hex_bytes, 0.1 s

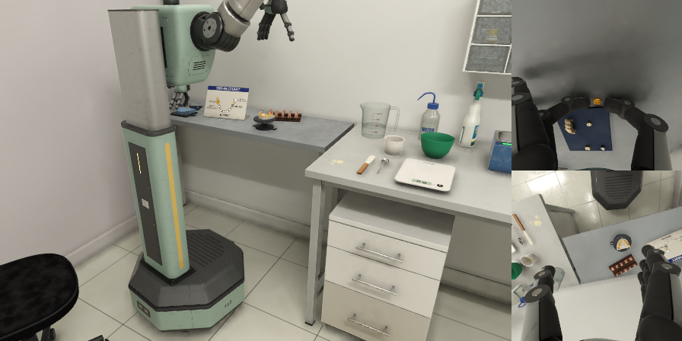R 83 122 1576, 1 100 0, -75 1 66, 126, tips 0 -75 145, 23 74 147, 0 74 147, -23 74 147. L -448 558 2172, -3 100 -7, 36 7 93, 17, tips 0 18 129, 23 -101 131, 0 -16 130, -23 -102 129. Base. Camera 1350, -1 41 91, 100 1 0

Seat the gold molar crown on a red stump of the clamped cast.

800800800800800800000800800800800800800800800800800800800800800800800800800E1C8007E48018008008008008157FE800800800800800800
